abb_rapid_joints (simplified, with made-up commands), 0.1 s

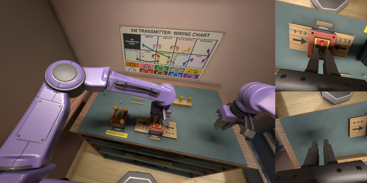R joints 153 90 36 131 -44 -119 87, 370 -340 202, 0 0 -100, 10 100 0, 17. L joints 109 2 67 92 -47 -81 99, 421 -77 127, 0 0 -100, 9 100 0, 17. Torso joints 764. Base. Head 5 48. Camera 129 7 664, 67 6 -74, 9 -100 0
T_ROB_R: MoveAbsJ [152.8,89.7,35.8,130.9,-44.4,-118.7,86.9], v10, fine, tool0;
T_ROB_R: g_MoveTo 16.8;
T_ROB_L: MoveAbsJ [109.4,2.2,66.8,91.7,-46.7,-80.8,99.5], v10, fine, tool0;
T_ROB_L: g_MoveTo 16.5;
Set_torso [764.1];
Set_base [0.0,0.0,0.0];
Set_head [5.1,47.9];

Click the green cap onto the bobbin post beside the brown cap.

T_ROB_R: MoveAbsJ [152.9,89.2,35.8,130.8,-44.2,-118.4,86.9], v20, fine, tool0;
T_ROB_L: MoveAbsJ [111.9,8.7,68.4,93.6,-43.6,-85.4,96.7], v300, fine, tool0;
Set_torso [763.2];
